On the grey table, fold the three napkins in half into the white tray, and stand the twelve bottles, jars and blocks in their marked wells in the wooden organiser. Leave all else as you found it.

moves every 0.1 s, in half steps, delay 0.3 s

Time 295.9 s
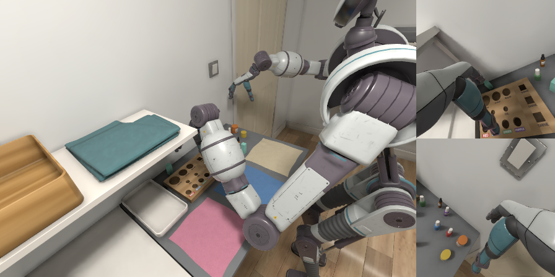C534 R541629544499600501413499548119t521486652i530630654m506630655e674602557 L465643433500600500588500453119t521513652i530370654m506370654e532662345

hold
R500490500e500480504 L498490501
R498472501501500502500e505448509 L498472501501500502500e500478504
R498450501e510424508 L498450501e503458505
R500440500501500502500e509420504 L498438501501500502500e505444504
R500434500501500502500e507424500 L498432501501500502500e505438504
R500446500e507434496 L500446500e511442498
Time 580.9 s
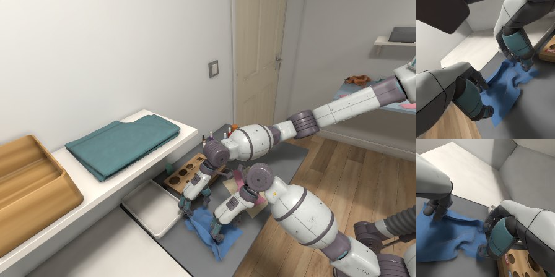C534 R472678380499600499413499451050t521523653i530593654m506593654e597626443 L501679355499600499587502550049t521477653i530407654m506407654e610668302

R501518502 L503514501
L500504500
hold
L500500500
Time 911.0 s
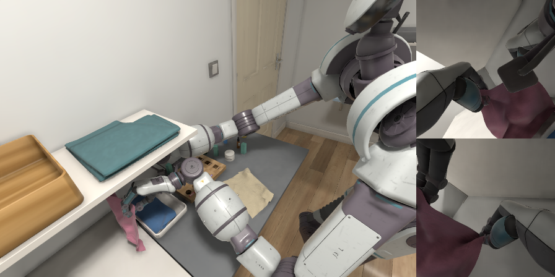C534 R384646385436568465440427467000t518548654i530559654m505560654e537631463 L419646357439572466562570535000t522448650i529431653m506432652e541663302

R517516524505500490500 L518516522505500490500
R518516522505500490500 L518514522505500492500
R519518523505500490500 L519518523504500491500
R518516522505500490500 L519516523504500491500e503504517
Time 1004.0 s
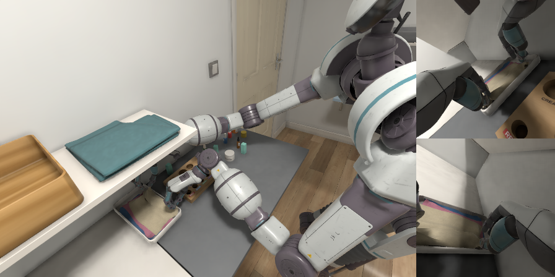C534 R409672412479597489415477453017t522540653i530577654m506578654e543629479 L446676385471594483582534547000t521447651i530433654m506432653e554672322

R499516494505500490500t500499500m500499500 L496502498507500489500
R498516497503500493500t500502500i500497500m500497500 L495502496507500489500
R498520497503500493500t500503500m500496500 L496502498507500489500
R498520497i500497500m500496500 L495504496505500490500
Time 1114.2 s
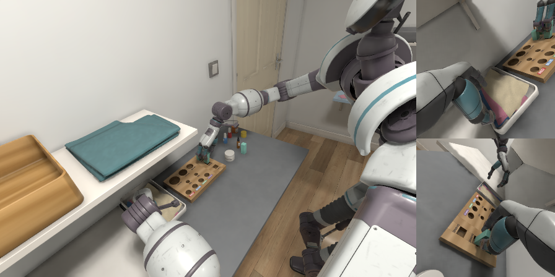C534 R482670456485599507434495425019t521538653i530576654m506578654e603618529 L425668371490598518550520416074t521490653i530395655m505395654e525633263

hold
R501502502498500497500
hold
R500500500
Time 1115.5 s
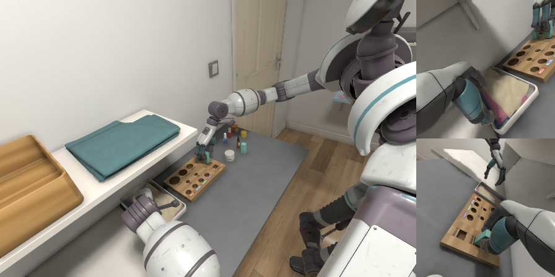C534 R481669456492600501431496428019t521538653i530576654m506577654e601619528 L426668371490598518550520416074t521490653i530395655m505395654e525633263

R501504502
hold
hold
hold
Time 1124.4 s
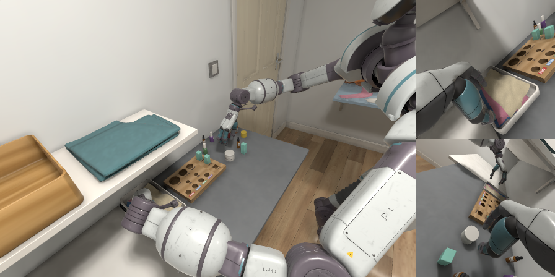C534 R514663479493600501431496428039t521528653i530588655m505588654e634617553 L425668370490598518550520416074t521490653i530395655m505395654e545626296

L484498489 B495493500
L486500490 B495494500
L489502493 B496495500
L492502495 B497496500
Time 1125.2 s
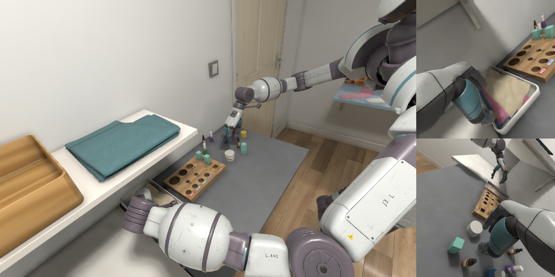C534 R520663484493600501431496428039t521528653i530588655m505588654e639617557 L425668371490598518550520416074t521490653i530395655m505395654e547624302

hold
hold
hold
R512502497501498502500
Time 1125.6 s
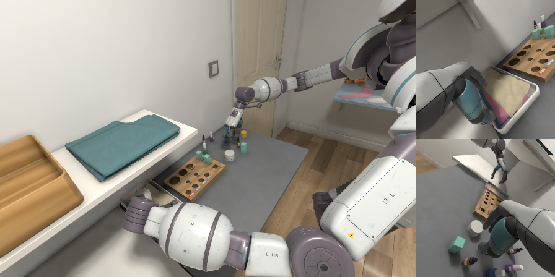C534 R520663484493600501431496428039t521528653i530588655m505588654e640617557 L425668370490598518550520416074t521490653i530395655m505395654e547624302

R525504494502496503500
R540508492502494503500
R549510491503492505500
R553512491504492507500
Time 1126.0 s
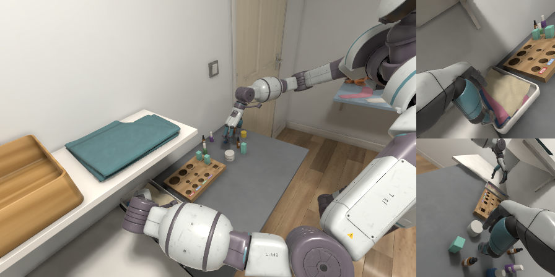C534 R522663483492600502432496427039t521528653i530588655m505588654e642616557 L425668370490598518550520416074t521490653i530395655m505395654e547624302

R552510489503492505500
R541508491502492503500
R527506495
R513504499501498502500
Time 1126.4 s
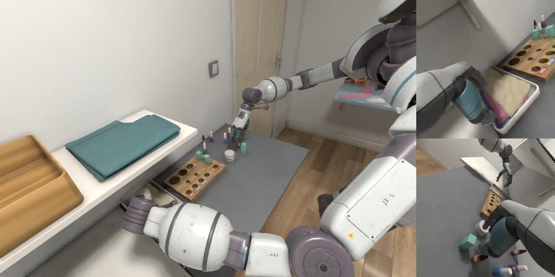C534 R532665482487599504436495424039t521528653i530588655m505588654e650614560 L425668370490598518550520416074t521490653i530395655m505395654e547624302

hold
hold
hold
R499506498
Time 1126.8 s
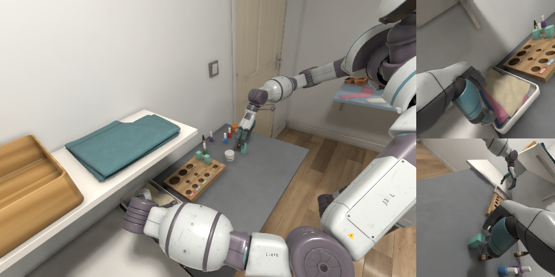C534 R537666481485599505438494422039t521528653i530588655m505588654e654613561 L425668370490598518550520416074t521490653i530395655m505395654e547624302

R499514498t500501500i500499500
R499522498m500499500
R499526498
R501530497t500503500i500498500
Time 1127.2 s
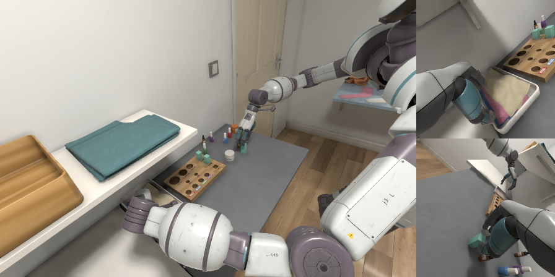C534 R536668481486599505438495422039t521528653i530588655m505588654e653614561 L425668370490598518550520416074t521490653i530395655m505395654e547624302

R500528500t500501500i500499500m500499500
R500522500
R500516500
hold
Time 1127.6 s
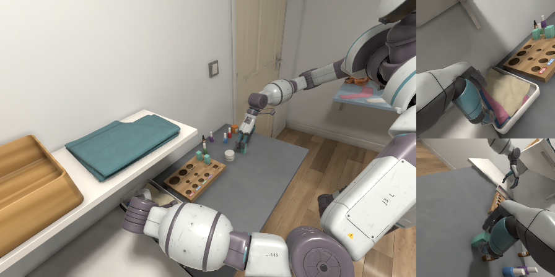C534 R536674480486599504438495422035t522530653i530586655m505587654e654616560 L425668370490598518550520416074t521490653i530395655m505395654e547624302

hold
hold
Rt500503500i500496500m500497500
Rt500504500i500495500m500495500
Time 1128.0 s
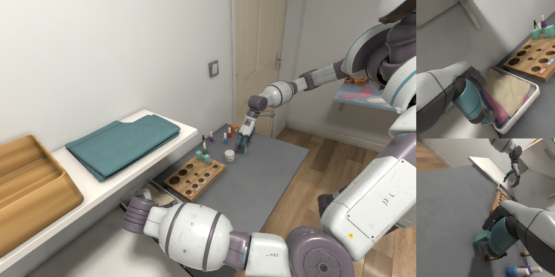C534 R536676480486599505438495422036t521530653i530586655m505586654e654617559 L425668370490598518550520416074t521490653i530395655m505395654e547624302

Rt500504500i500495500m500495500
Rt500504500i500494500m500495500
Rt500503500i500494500m500495500
Rt500503500i500494500m500495500
Rt500499500i500499500m500495500
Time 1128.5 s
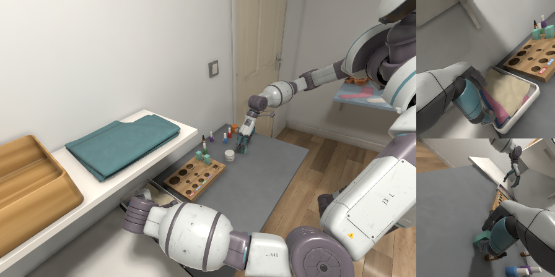C534 R536676480486599505438495422025t522535653i530580655m505581654e654617559 L425668370490598518550520416074t521490653i530395655m505395654e547624302

Rt500503499i500498499m500500499
Rt500506498i500497498
Ri500497499
Rt500506499i500496499m501498500
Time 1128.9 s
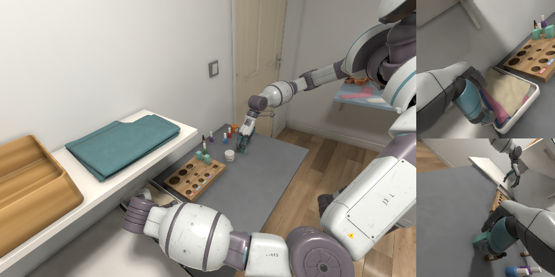C534 R536676480486599505438495422022t522534653i530577655m505577655e654617559 L425668370490598518550520416074t521490653i530395655m505395654e547624302

hold
hold
hold
R500484500
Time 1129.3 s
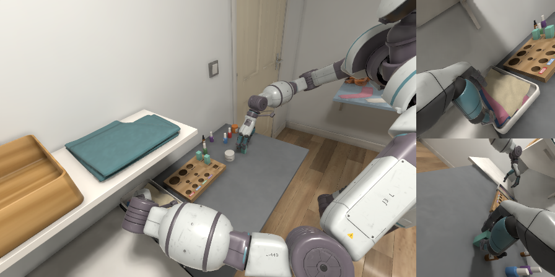C534 R536676480486599505438495422020t521536653i530576654m506578654e654617559 L425668370490598518550520416074t521490653i530395655m505395654e547624302

R500468500
R500456500
R499456498
R492460495
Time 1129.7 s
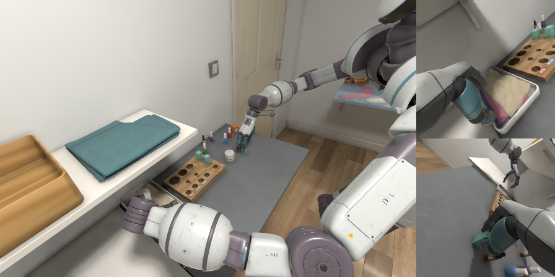C534 R536672480485599505438495422019t521537653i530576654m506577654e654616560 L425668370490598518550520416074t521490653i530395655m505395654e547624302

R485470488
R473478475499502498500
R459480464
R448484454500502500500
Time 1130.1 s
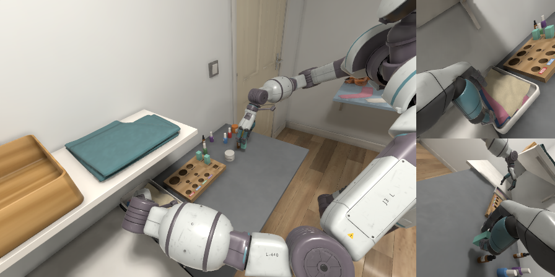C534 R535664479485599505438494422019t521537653i530576654m506577654e651614560 L425668370490598518550520416074t521490653i530395655m505395654e547624302

R442488451t502504499
R443494450e430526466
R446494454501502502500e432520467
R449498459
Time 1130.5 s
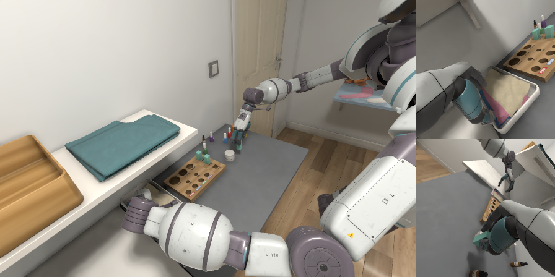C534 R525661470486599504437495423019t522537653i530575654m506577654e639621554 L425668370490598518550520416074t521490653i530395655m505395654e547624302

R448500462
R446504463
R446504463500502500500
R446504463
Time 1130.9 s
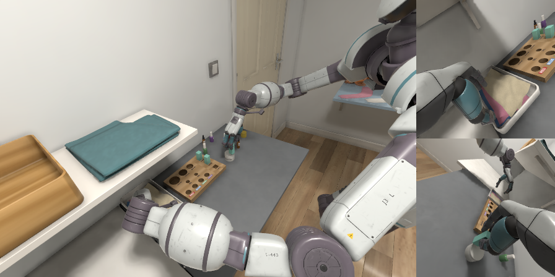C534 R514660461486599505436495423019t522537653i530576654m506577654e625625547 L425668370490598518550520416074t521490653i530395655m505395654e547624302

R447506464
R451510467501502502500
R453510470
R462516472
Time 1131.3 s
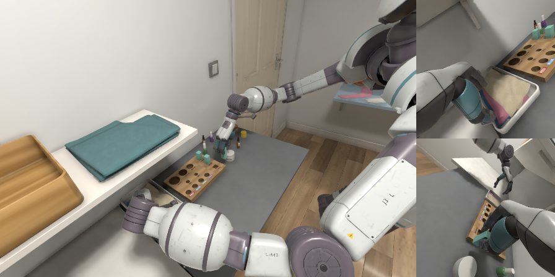C534 R502662453487599505436495424019t522537653i530576654m506577654e613628539 L425668370490598518550520416074t521490653i530395655m505395654e547624302

R469520477
R483524487
R493522497
R500514500
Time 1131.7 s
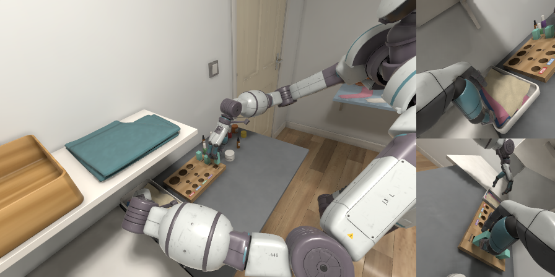C534 R494665447487599505435495424019t522537653i530576654m506577654e606630532 L425668370490598518550520416074t521490653i530395655m505395654e547624302

hold
hold
hold
R498504501500498500500
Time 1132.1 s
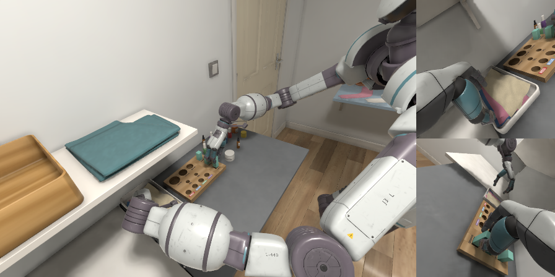C534 R493668447486599505435495424019t522537653i530576654m506577654e606631531 L425668370490598518550520416074t521490653i530395655m505395654e547624302

hold
R498504501500498500500
hold
hold
hold
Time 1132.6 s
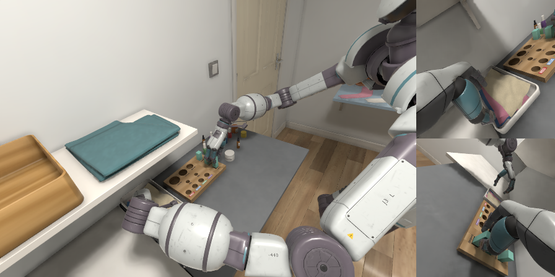C534 R493668447486599505436495423019t522537653i530576654m506577654e606631531 L425668370490598518550520416074t521490653i530395655m505395654e547624302

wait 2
R502502499
hold
R500504500
R500506500
R500510500
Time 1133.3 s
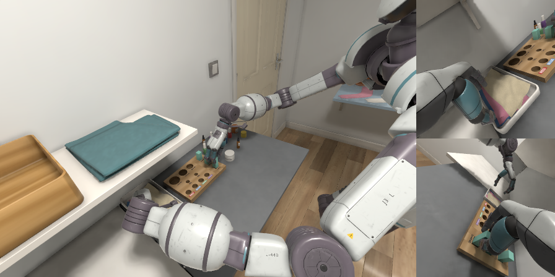C534 R493669447486599505436495423019t522537653i530576654m506577654e606632531 L425668370490598518550520416074t521490653i530395655m505395654e547624302

R500510500
R500510500t500504499
R499512498
R500512500
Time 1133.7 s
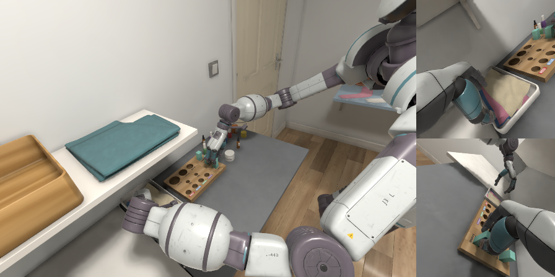C534 R493671447486599505436495423019t522537653i530576654m506577654e606632530 L425668370490598518550520416074t521490653i530395655m505395654e547624302

R500512500
R498508501
R500504500
hold
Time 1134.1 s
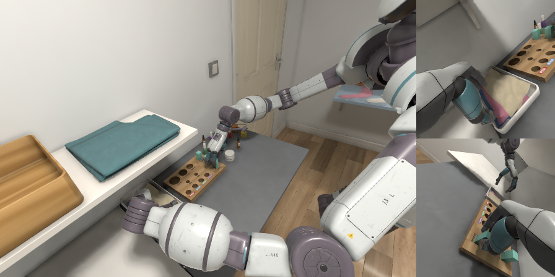C534 R493673447486599505436495423019t522537653i530576654m506577654e607633530 L425668370490598518550520416074t521490653i530395655m505395654e547624302

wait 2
Rt500502500i500499500
Rt501500500i500499500m500499500
Rt500499500i500501500m500501500
hold
Rt500499500i500501500m500502500
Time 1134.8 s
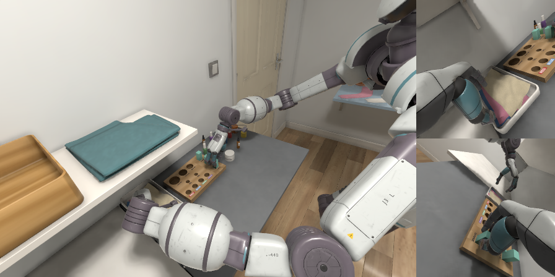C534 R493674447486599505436495423019t522537653i530576655m506577654e607633530 L425668370490598518550520416074t521490653i530395655m505395654e547624302

Ri500501500m500502500
Rt500495500i500506500m500505500
Rt500494500i500508500m500507500
Rt499495500i500507500m500506500
Rt499498500
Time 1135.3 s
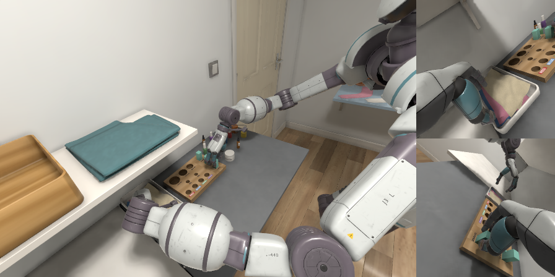C534 R493674447486599505436495423024t522534653i530578655m506579654e607633530 L425668370490598518550520416074t521490653i530395655m505395654e547624302

hold
Rt500501500
hold
hold
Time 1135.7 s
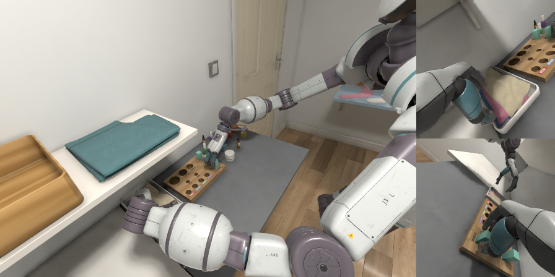C534 R493674447486599505436495423036t521530653i530586655m506586654e607633530 L425668370490598518550520416074t521490653i530395655m505395654e547624302

R500478500t500499500i500501500m500501500
R501454502t500498500i500502500m500502500
R503444508497506499500
R512452516496512498500t500498500i500502500m500502500
R533460546497520495500
R553468575497526495500t500498500i500502500m500502500e564480557
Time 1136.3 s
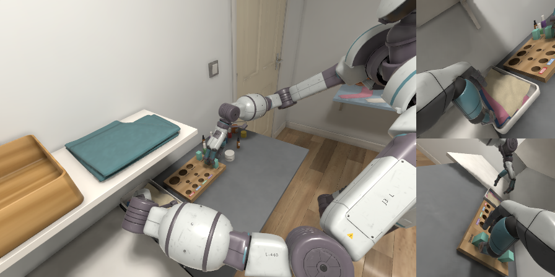C534 R493666448486599505435494424039t521528653i530588655m506588654e606631531 L425668370490598518550520416074t521490653i530395655m505395654e547624302

R562482589495528496500
R560492585495526496500t500498500
R558500582495526496500i500501500m500501500
R554502580496526498500t500498500i500501500m500502500
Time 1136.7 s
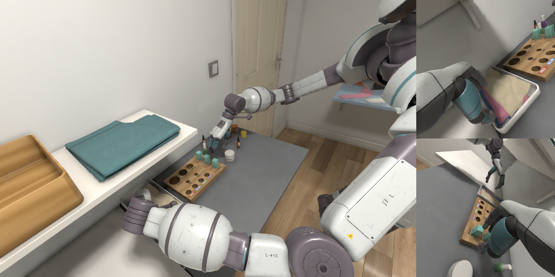C534 R501660458489599504424495435042t521527653i530589655m506589655e613629538 L425668370490598518550520416074t521490653i530395655m505395654e547624302

R552500581499524498500i500502500
R553500582498524497500
R554500584498524497500t500498500m500501500
R553502582498524497500i500501500m500501500
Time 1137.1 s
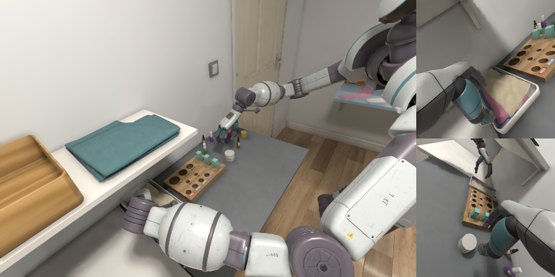C534 R514659478491600503412494452046t521525653i530591655m506591655e636624551 L425668370490598518550520416074t521490653i530395655m505395654e547624302

R549502583499524498500i500501500m500502500
R550502584497526499500t500499500i500502500
R550508589496526498500t500498500e580442535
R551516593496524498500m500501500
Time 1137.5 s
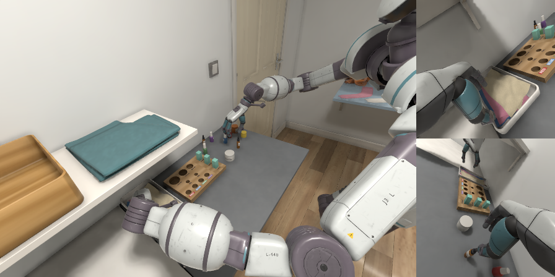C534 R526659496493600502405494469049t521523653i530592655m506593655e653617559 L425668370490598518550520416074t521490653i530395655m505395654e547624303

R549524590497524499500i499501500m500501500
R544532579497522499500
R533542557499518498500i500501500
R523548537499514498500
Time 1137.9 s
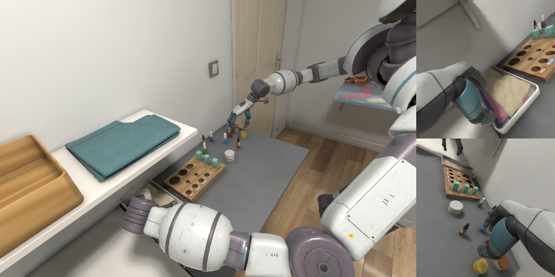C534 R536662515494600500401494487052t521522653i530594655m506594655e670605565 L425668370490598518550520416074t521490653i530395655m505395654e547624302

R514550522500510500500
R509544511500506500500
R504526502
R500508500
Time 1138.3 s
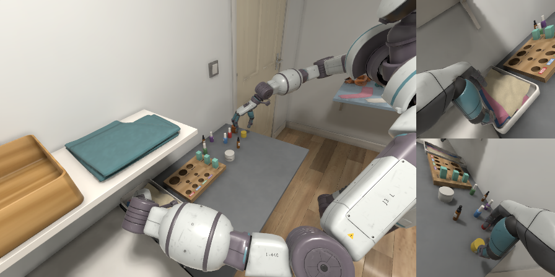C534 R541671524495600500400495498053t521522653i530595655m506595655e677602566 L425668370490598518550520416074t521490653i530395655m505395654e547624302

R500500500
hold
hold
R500506500
R501514497t501501501i500498500m500499500
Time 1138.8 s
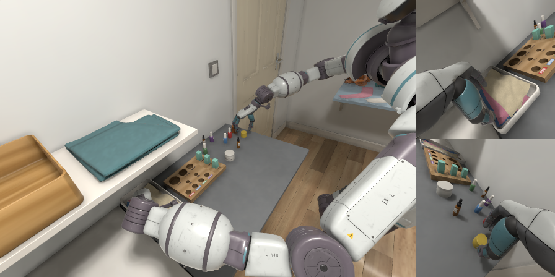C534 R542675524495600500400495499053t521522653i530595655m506595655e677603565 L425668370490598518550520416074t521490653i530395655m505395654e547624302

R501524494t501503500i500497500
R501528494t500501500i500498500m500498500
R502524496t500501500
R501516497
hold
